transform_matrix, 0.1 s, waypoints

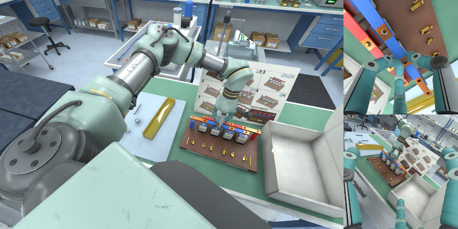R 279 -277 332, 52 84 -12, 84 -53 -11, 142, tips 0 -82 147, 71 41 147, -71 41 147. L 510 113 103, -17 -7 -98, -94 -28 19, 6, tips 0 19 146, 3 -6 142, -3 -6 141. Base. Head 39 51. Camera 85 46 634, 49 39 -78, 62 -78 0
right matrix: 0.154 0.838 0.523 0.279 0.040 -0.534 0.844 -0.277 0.987 -0.109 -0.116 0.332; gripper: 0.142; thumb: 0.000 -0.082 0.147; index: 0.071 0.041 0.147; middle: -0.071 0.041 0.147
left matrix: 0.284 -0.943 -0.175 0.510 -0.959 -0.277 -0.065 0.113 0.013 0.186 -0.982 0.103; gripper: 0.006; thumb: 0.000 0.019 0.146; index: 0.003 -0.006 0.142; middle: -0.003 -0.006 0.141
base: 0.000 0.000 0.000
head: 0.674 0.893

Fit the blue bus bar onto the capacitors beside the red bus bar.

right matrix: 0.153 0.838 0.523 0.279 0.041 -0.535 0.844 -0.276 0.987 -0.108 -0.116 0.332
left matrix: 0.285 -0.943 -0.175 0.510 -0.959 -0.277 -0.065 0.113 0.013 0.186 -0.982 0.094; gripper: 0.022; thumb: 0.000 -0.012 0.126; index: -0.021 0.012 0.118; middle: 0.020 0.011 0.119
base: 0.000 0.000 -0.001
head: 0.661 0.889
